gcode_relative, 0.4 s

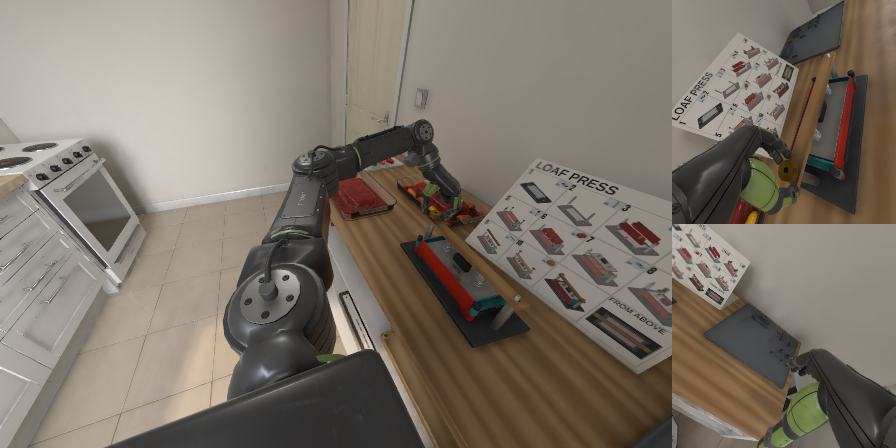R 282 -285 365, 0 0 -100, 100 0 0, 96, tips 15 -12 123, 21 106 124, 4 106 125, -12 107 122, -28 104 102. L 496 492 133, -2 2 -100, -67 75 2, 36, tips 14 -21 124, 24 -72 126, 6 -72 125, -10 -42 58, -22 -41 53. Base. Head 71 37. Camera 51 83 499, 26 75 -61, 94 -33 0

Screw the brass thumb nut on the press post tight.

T1 G91 G1 X-1.4 Y0.1 Z0.3
T2 G91 G1 X-1.3 Y0.7 Z2.0 A0.0 B-0.6 C37.9 S35.8
T2 M100 (thumb) 0.2 -1.2 0.1
T2 M100 (index) -0.1 1.2 0.0
T2 M100 (middle) 1.0 1.1 -0.1
T2 M100 (ring) 0.1 0.9 4.0
T2 M100 (little) 0.2 1.1 5.4
